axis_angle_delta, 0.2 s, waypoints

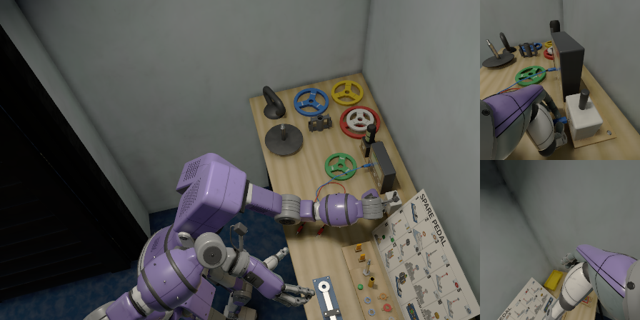R 382 -129 1465, 58 53 -62, 63 -77 -7, 96, tips 15 -12 123, 21 106 124, 4 106 125, -13 107 122. L 599 392 891, 44 9 -89, 51 -84 17, 0, tips 17 -35 106, 19 -56 108, 6 -45 63, -10 -43 56. Base. Camera 484 -520 2575, -23 51 -83, 96 24 -13

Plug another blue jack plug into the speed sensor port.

right position: 0.1 0.1 0.0
left position: 0.6 0.4 0.0; rotation: 0.00 0.00 1.00 0.5; thumb: 0.4 -2.4 -1.5; index: 0.5 2.2 -1.7; middle: 0.0 0.0 0.0; ring: 0.0 0.0 -0.1
